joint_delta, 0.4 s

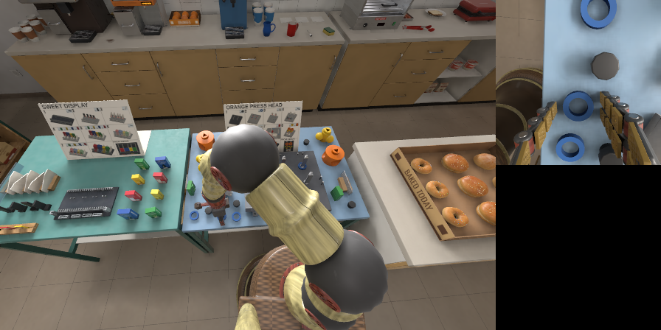R joints -49 17 42 104 1 17 123, 323 342 20, 0 1 -100, 97 26 0, 66. Torso joints 253. Base. Camera 44 200 930, 54 3 -84, 6 -100 0

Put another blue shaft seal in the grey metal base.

R500500500500500500500470
